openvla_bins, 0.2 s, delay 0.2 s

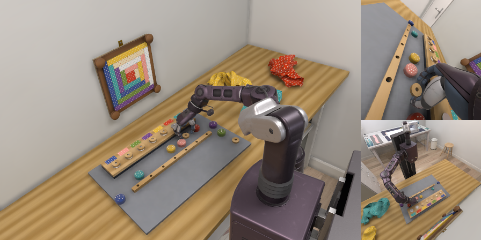R 24 58 1277, 8 77 63, -94 27 -21, 39, tips 12 14 104, 20 65 105, 5 65 105, -8 34 55, -18 33 50. Base. Camera 881, -9 -77 -63

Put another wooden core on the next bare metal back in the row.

128 128 128 128 129 129 111 128 132 128 128 123 128 128 124 128 128 128 128 128 128 128 128 128 128
